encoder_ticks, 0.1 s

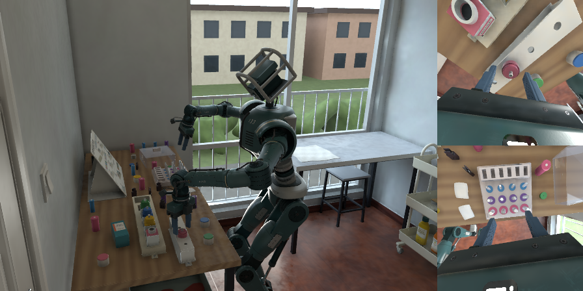R joints 72 69 -67 118 -105 90 26, 444 -317 200, 26 -4 -96, 33 -94 13, 62. L joints 80 68 -92 97 85 -79 -17, 447 384 96, 0 -1 -100, -72 -69 1, 58. Torso joints 373. Base. Camera 431 1626 853, -9 -94 -32, -100 10 1
2872,2837,1286,3388,853,3070,2344,62,2954,2825,1001,3147,3017,1149,1852,58,373,0,0,2048

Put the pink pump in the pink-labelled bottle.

2871,2837,1286,3388,853,3070,2344,62,2933,2817,996,3139,3005,1174,1856,58,373,0,0,2048
